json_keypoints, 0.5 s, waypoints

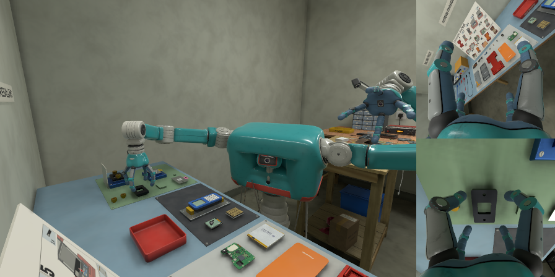R 575 -352 43, -1 0 -100, -47 88 0, 86, tips 0 -50 123, 50 0 123, 0 49 123, -49 0 123. L 334 353 309, 89 -23 -38, -29 -95 -9, 126, tips 0 73 123, 73 0 123, 0 -73 123, -73 0 123. Base. Camera 1026 318 370, -79 -58 -20, -59 81 -2
{"right": {"points": [576.4, -351.7, 162.6, 599.9, -399.1, 42.5, 550.0, -305.6, 42.6], "thumb": [0.0, -50.1, 122.8], "index": [49.6, 0.0, 123.1], "middle": [0.0, 49.3, 123.1], "ring": [-49.1, 0.0, 122.9]}, "left": {"points": [226.6, 380.6, 355.3, 313.1, 282.9, 303.0, 354.9, 422.3, 316.0], "thumb": [0.0, 72.7, 123.1], "index": [72.8, 0.0, 123.1], "middle": [0.0, -72.8, 123.1], "ring": [-72.8, 0.0, 123.1]}, "base": [0.0, 0.0, 0.000]}

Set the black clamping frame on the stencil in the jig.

{"right": {"points": [578.1, -352.8, 151.4, 602.5, -401.1, 31.5, 552.1, -305.9, 31.3], "thumb": [0.0, -50.7, 122.8], "index": [50.9, 0.0, 123.0], "middle": [0.0, 50.6, 123.0], "ring": [-50.4, 0.0, 122.8]}, "left": {"points": [226.7, 380.6, 355.2, 313.1, 283.0, 302.9, 354.9, 422.3, 315.9]}, "base": [0.1, 0.0, -0.001]}
